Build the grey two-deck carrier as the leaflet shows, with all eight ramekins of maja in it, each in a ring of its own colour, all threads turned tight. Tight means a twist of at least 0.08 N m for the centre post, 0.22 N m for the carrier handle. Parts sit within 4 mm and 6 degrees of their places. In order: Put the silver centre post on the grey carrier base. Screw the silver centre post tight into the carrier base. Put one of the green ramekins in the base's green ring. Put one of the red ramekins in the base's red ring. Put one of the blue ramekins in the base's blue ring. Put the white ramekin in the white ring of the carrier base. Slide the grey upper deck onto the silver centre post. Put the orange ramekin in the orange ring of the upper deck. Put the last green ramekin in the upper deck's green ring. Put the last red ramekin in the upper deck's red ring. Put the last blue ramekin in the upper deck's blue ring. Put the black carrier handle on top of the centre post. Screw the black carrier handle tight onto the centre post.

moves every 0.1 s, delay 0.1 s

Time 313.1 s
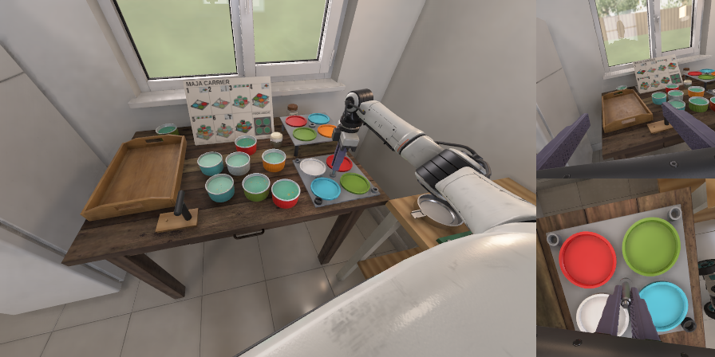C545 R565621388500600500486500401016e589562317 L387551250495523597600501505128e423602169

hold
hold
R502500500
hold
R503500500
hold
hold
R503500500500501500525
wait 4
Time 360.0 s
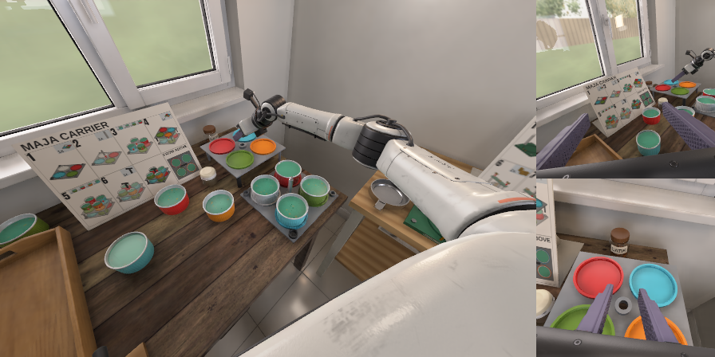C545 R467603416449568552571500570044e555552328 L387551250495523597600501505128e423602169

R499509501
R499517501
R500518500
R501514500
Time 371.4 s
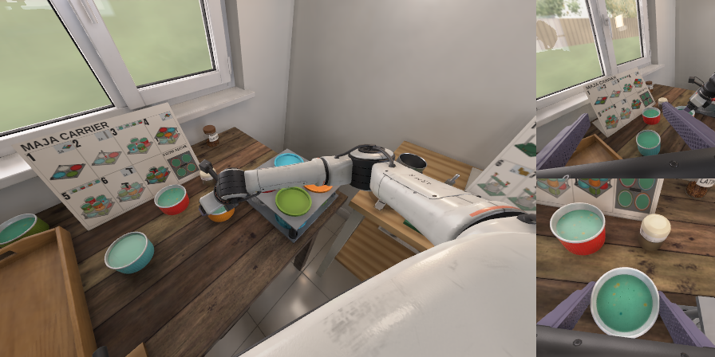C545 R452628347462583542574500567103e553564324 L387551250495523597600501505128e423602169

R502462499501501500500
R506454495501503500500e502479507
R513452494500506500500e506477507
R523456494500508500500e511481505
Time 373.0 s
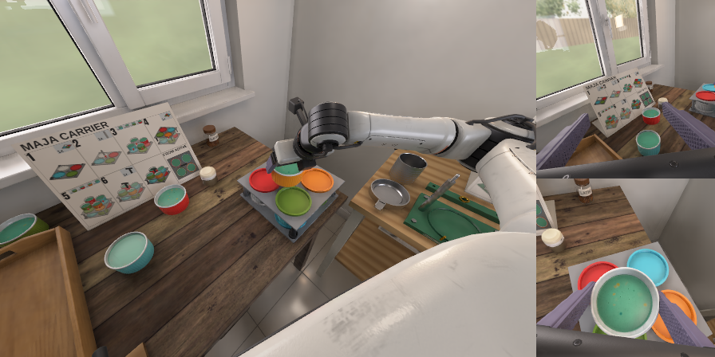C545 R514593357484582554596501527103e599544315 L387551250495522597600501505128e423602169

R548507513500508499500e529493474
R540510512500506499500e524495477
R528512508e517495483
R516512504e510498489
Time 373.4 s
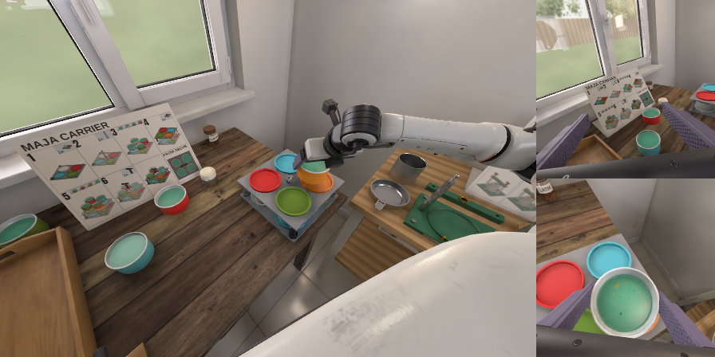C545 R535597364492583556599500515103e613542304 L387551250495522597600501505128e423602169

R507506501
R502501500
hold
hold
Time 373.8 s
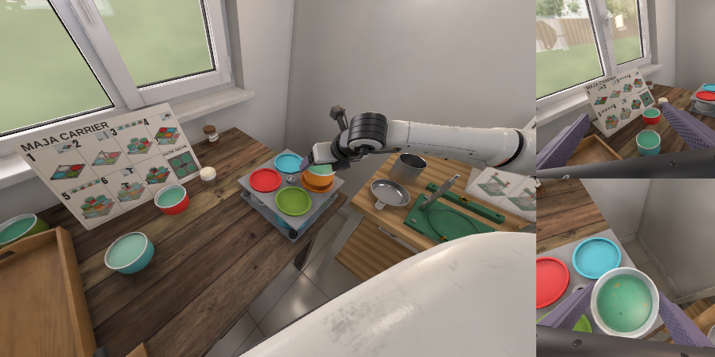C545 R539600365492583556599499514103e615541301 L387551250495523597600501505128e423602169

R500505499500501501500
R501511499
R501511499
R500508499
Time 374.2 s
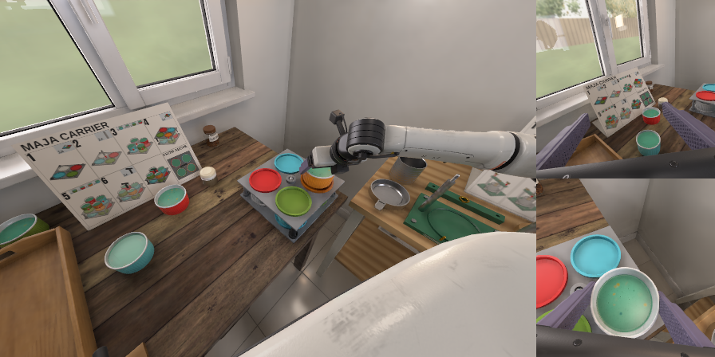C545 R540604365492583556599500514103e615542301 L387551250495523597600501505128e423602169

R500505499
R500503500500500500516
hold
hold
hold
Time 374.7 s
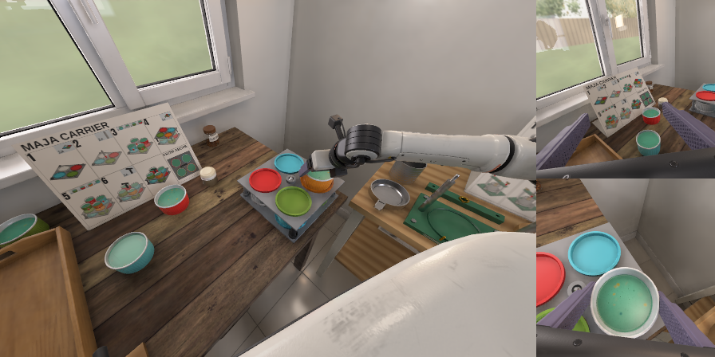C545 R540606365492583556599500513103e615543301 L387551250495523597600501505128e423602169

hold
hold
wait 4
R500501499
hold
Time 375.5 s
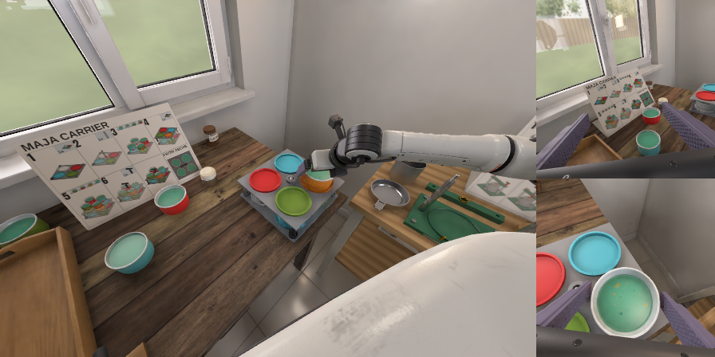C545 R540606365492583556599500513119e615543301 L387551250495522597600501505128e423602169

R501501500
hold
hold
R500490500 L494504506503501495500
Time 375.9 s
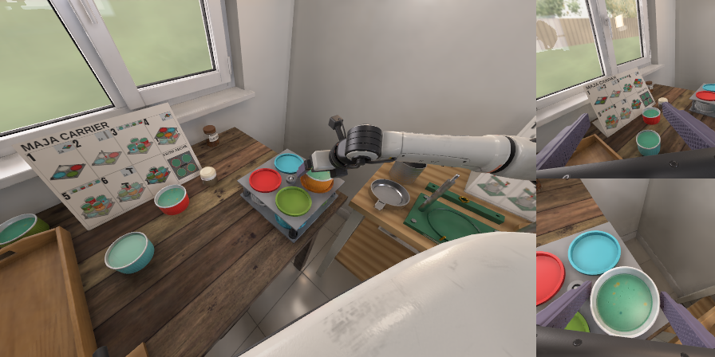C545 R540606365492583556599500513119e615543301 L387551250495523597600501505128e423602169

R500480500 L487508514505503488500
R499473500 L479513522506504482500
R500469500 L472517528504505478500
R505464497499501500500 L468520532501505476500
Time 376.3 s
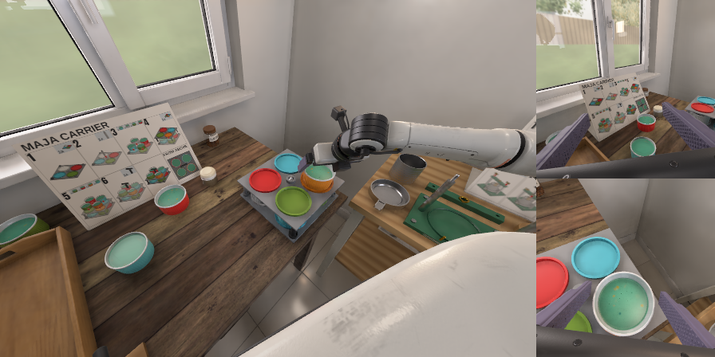C545 R540599365492582556599500513119e616541301 L382555256502516599599484501128e423604173

R510460494499503500509 L465522534497504476500
R516457491499505500500 L463523535492503479500
R520456489498506500500 L462524535488501483500
R520459488498505500500 L462525535484498487500e458475513
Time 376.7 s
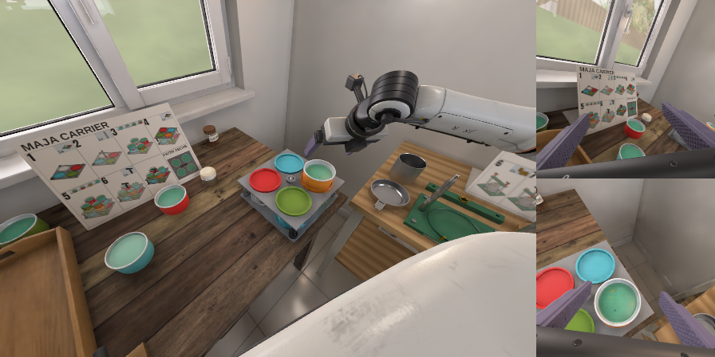C545 R544581362494583555600501509119e617537298 L367565271516517597587450495128e408599178

R518464490498505499500 L461526534482495491500
R513473493 L459527534481492497500
R508482496499502500500 L458529533480489501500
R505491498 L458530532481486505500
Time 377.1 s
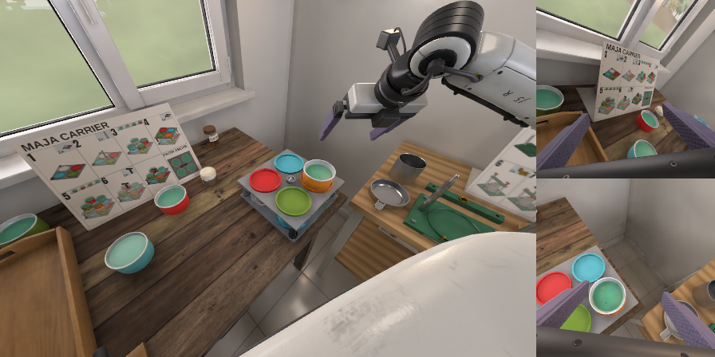C545 R552565358498584554600500503128e619534296 L349577287515539591578439513128e390587184

L457531531483485509500e480480523
L457533529484484513500e487488527
L457534528486482515500e493494530
L458534528488482517500e499501533
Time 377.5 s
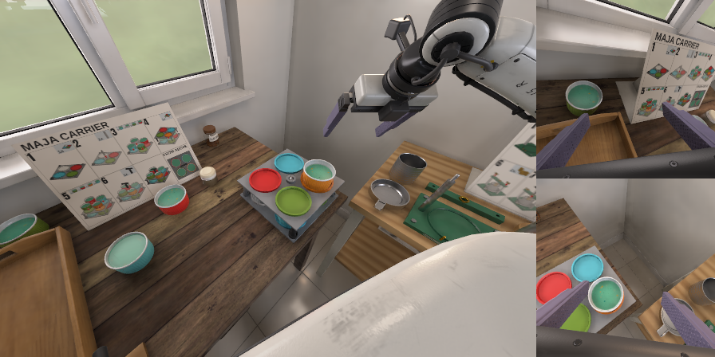C545 R553562357498585553600501502128e619534296 L331591301492563577578456545128e380577194

L460533527489483519500e504506538
L463531525491484519500
L468527522493486518500
L476521517496489514500
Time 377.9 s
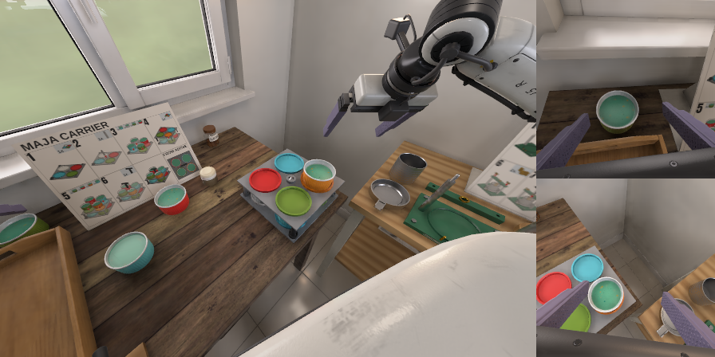C545 R553562357499585553600501502128e619534296 L313607312457569559571486569128e381578211

L484513512498493510500e506502519
L492506506499496506500e502499509
hold
hold
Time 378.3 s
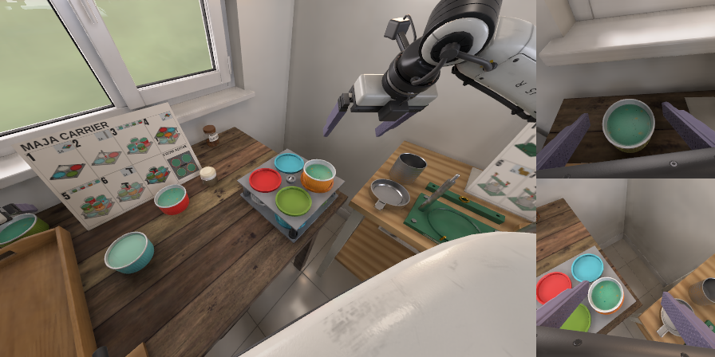C545 R553563357498585553600501502128e619534296 L306614317440564549564500577128e384579220

hold
L497508503e499497502
L495516505e498495506
L493521506e501497510
